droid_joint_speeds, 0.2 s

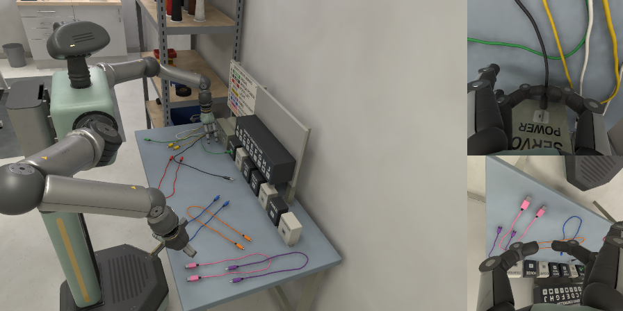R joints 54 128 -79 137 -43 12 -16, 263 -448 157, 28 26 -92, -52 85 8, 18, tips 0 -19 129, 23 100 131, 0 17 130, -23 100 131. L joints 83 42 -102 62 -67 6 21, 638 363 30, 8 -8 -99, 2 100 -8, 0, tips 0 10 129, 23 -77 145, 0 -7 132, -23 -78 144. Torso joints 747. Base. Camera 99 -1102 1020, 35 73 -59, 92 -39 8

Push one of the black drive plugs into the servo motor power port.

[0.00, 0.00, 0.00, 0.00, 0.00, 0.00, 0.00, 0.86, 0.000, 0.000, 0.000, 0.000, 0.000, 0.000, 0.000, 0.000, 0.000, 0.000, 0.000, 0.000, 0.00, 0.05, 0.01, 0.09, 0.00, -0.03, 0.03, 1.00, 0.000, 0.000, 0.000, 0.000, 0.000, 0.000, 0.000, 0.000, 0.000, 0.000, 0.000, 0.000, 0.000, -0.002, 0.000, 0.00]
